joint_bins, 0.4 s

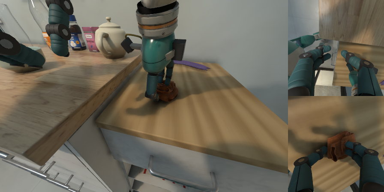R joints 87 38 -76 115 63 -99 125, 423 -68 207, 29 -18 -94, 81 -48 34, 45, tips 0 -31 145, 12 31 147, -12 31 147. L joints 100 58 -66 130 -77 91 80, 323 102 332, -1 0 -100, 97 -24 -1, 25, tips 0 22 145, 12 -21 147, -12 -21 147. Torso joints 467. Base. Camera 194 -6 351, 80 -6 -59, -7 -100 0

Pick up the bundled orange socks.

128 129 128 127 127 129 126 63 128 136 128 128 121 128 128 122 128 128 128 128 128 128 128 128 50 128 128 128 128 128 128 128 128 128 128 128 128 128
